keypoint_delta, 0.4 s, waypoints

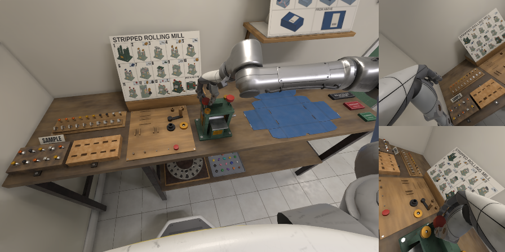R 70 404 457, 1 100 -1, -68 1 73, 24, tips 15 30 134, 26 71 136, 6 70 135, -11 47 60. L -569 155 219, 0 100 0, 16 0 -99, 104, tips 9 10 133, 25 -112 135, 6 -113 135, -11 -113 131. Base. Head -9 51. Camera 601, 0 78 62, 100 0 0

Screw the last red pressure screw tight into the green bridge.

R499499499467500506530499501t503532488i497484494m500484493r500500500 L498501499501500501501500501 B500500500
